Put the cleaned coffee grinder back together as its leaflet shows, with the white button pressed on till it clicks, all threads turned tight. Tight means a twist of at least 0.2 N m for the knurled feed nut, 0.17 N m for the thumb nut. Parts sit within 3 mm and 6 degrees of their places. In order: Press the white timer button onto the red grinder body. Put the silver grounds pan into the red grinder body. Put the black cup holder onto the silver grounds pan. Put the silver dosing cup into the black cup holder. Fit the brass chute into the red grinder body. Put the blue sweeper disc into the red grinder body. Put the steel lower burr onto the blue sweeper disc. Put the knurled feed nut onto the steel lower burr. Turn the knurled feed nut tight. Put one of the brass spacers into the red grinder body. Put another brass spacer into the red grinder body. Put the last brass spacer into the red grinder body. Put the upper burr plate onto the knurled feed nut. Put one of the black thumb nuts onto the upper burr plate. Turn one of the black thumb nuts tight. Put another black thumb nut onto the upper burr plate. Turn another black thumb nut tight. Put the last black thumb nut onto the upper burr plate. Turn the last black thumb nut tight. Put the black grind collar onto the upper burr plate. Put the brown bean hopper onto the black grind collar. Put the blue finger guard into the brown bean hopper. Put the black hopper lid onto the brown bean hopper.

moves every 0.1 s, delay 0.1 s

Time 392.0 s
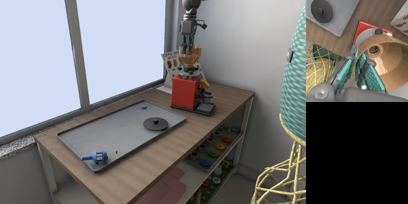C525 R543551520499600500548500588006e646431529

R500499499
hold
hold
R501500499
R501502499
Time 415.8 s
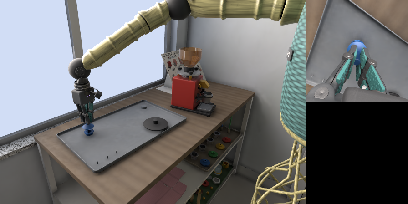C525 R424616452500600500549500587010e525498480

R506480503e507484511
R517472511e514472521
R530469518e521467531
R535467523e528465536
R536467524e531466535
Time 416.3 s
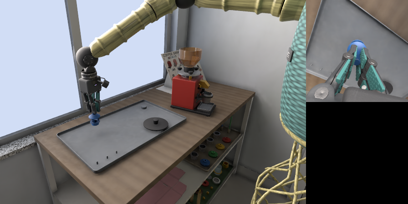C525 R433603458499600501549500587010e531487490

R536467523
R536467522
R536467522
R537467523e537473528
R537467523e539476528
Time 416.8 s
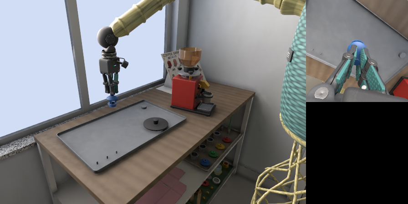C525 R453585470499600501548500587010e548468506

R536467523e539477525
R536466523e540478523
R536467523
R536467523
R537467523e544483519
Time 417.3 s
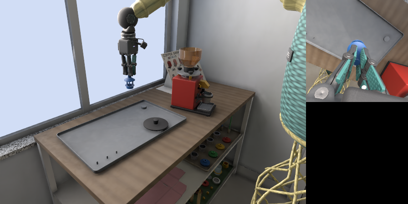C525 R473567483499600501548500587010e571454520

R536467523e546486519
R536467523499499499500e547487517
R536467523e547489515
R536467523e548492514
R536467522e548493512
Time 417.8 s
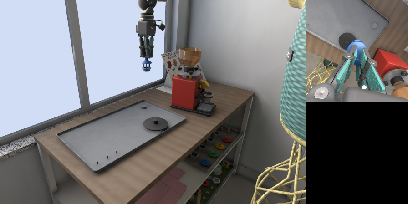C525 R493549496499600500548501588010e597446530

R536467523e547494510
R536467523e548497509
R537467523e548501509
R537468524e548504508
R538472525e548508507
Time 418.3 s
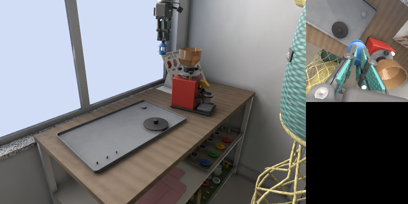C525 R513531509499600500548501588010e625445536

R541479526e549514507
R543486527e549520507
R544496528e548527507
R544506528e547535507
R542517527e543540506
